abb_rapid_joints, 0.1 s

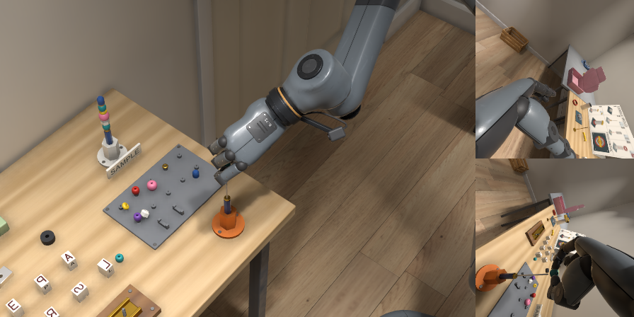R joints 93 65 -98 131 28 -40 41, 539 18 170, 58 -7 -81, 30 94 14, 1, tips 17 34 108, 25 59 109, 6 45 63, -14 43 56. L joints -34 27 98 137 -97 88 -85, 246 505 342, 95 -18 -27, -7 -92 39, 96, tips 17 13 122, 29 -106 123, 6 -107 125, -18 -107 121. Torso joints 532. Base. Camera 293 724 1099, 19 -60 -77, -96 -30 0
T_ROB_R: MoveAbsJ [93.4,64.8,-97.5,131.0,27.8,-40.4,41.4], vmax, fine, tool0;
T_ROB_R: g_MoveTo 1.1;
T_ROB_R: Set_thumb [16.9,34.2,107.6];
T_ROB_R: Set_index [25.0,58.8,108.6];
T_ROB_R: Set_middle [5.6,44.8,63.1];
T_ROB_R: Set_ring [-13.6,43.2,56.0];
T_ROB_L: MoveAbsJ [-33.5,27.2,98.1,137.2,-97.1,88.1,-85.0], vmax, fine, tool0;
T_ROB_L: g_MoveTo 96.0;
T_ROB_L: Set_thumb [16.8,12.6,122.0];
T_ROB_L: Set_index [29.1,-106.0,123.5];
T_ROB_L: Set_middle [5.6,-106.9,124.6];
T_ROB_L: Set_ring [-18.0,-107.0,121.0];
Set_torso [531.6];
Set_base [0.0,0.0,0.0];

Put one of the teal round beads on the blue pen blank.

T_ROB_R: MoveAbsJ [91.5,64.3,-97.5,130.3,25.7,-40.2,42.1], vmax, fine, tool0;
T_ROB_R: g_MoveTo 0.0;
T_ROB_R: Set_thumb [18.1,38.2,106.0];
T_ROB_R: Set_index [25.1,55.6,107.4];
T_ROB_R: Set_ring [-13.4,43.3,56.0];
